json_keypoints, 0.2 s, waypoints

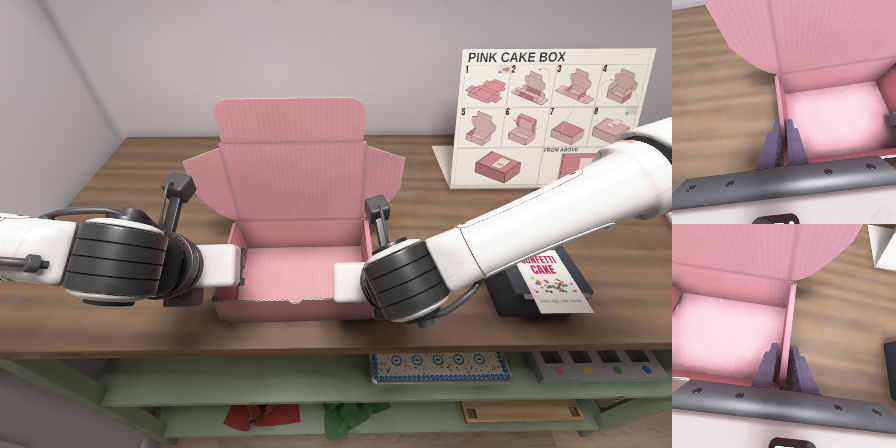R 449 -58 888, 54 2 -84, 3 -100 0, 24. L 449 181 923, 55 1 -84, 3 -100 0, 10. Base. Head 0 46. Camera 151 0 1342, 70 0 -72, 0 -100 0
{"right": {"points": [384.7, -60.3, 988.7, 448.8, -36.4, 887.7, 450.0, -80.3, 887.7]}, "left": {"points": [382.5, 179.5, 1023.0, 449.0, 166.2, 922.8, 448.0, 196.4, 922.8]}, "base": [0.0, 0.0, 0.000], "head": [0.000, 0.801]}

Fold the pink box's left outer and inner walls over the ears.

{"right": {"points": [356.2, -58.8, 1039.2, 419.8, -33.2, 938.3, 421.3, -77.7, 937.7]}, "left": {"points": [383.3, 180.0, 1021.7, 448.8, 170.7, 921.0, 448.2, 192.7, 921.0]}}
